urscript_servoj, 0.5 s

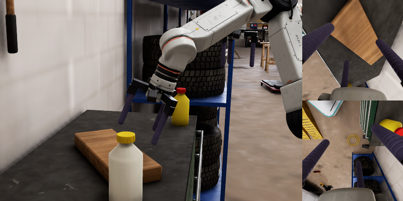R joints 132 8 85 75 85 127 -155, 506 87 265, 0 0 -100, 0 100 0, 116. L joints 153 -9 -78 120 65 -61 -121, 323 649 133, 24 26 -93, 57 74 36, 116. Torso joints 688. Camera -510 1244 442, 78 -58 -22, -59 -81 2
servoj([2.3031, 0.1387, 1.4902, 1.3125, 1.4848, 2.2156, -2.7109]) # right
rq_move(0) # right
servoj([2.6701, -0.1567, -1.3613, 2.0887, 1.1404, -1.0609, -2.1055]) # left
rq_move(0) # left
set_torso([0.688])

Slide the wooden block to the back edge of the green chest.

servoj([2.3014, 0.1398, 1.4899, 1.3133, 1.4843, 2.2139, -2.7105]) # right
servoj([2.7461, -0.1072, -1.3396, 2.2281, 1.2033, -0.8620, -2.4910]) # left
